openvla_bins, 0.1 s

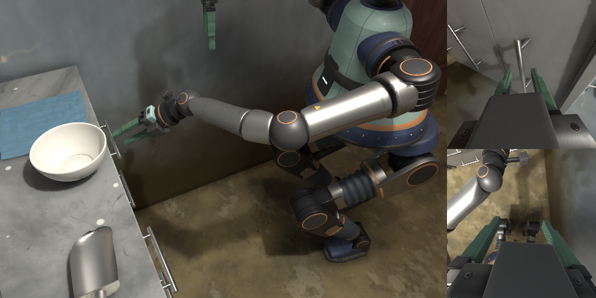R -36 -285 912, 0 71 70, -14 -69 71, 80. L -283 -32 1016, -85 38 36, -51 -43 -75, 36. Camera 780, 0 -71 -70

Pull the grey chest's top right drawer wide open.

128 128 128 128 128 128 255 120 131 131 128 128 128 116
